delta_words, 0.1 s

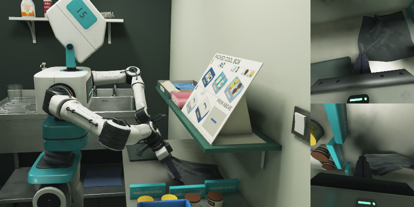R 108 619 1184, 52 85 7, -14 0 99, 2. L 79 618 1411, 53 85 7, 13 0 -99, 2. Base. Camera 673, 0 24 97, 100 -1 0

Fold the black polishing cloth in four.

R left 9 up 15 tipleft 1 open 1 L left 15 up 11 near 2 tipleft 2 close 2 B500500500
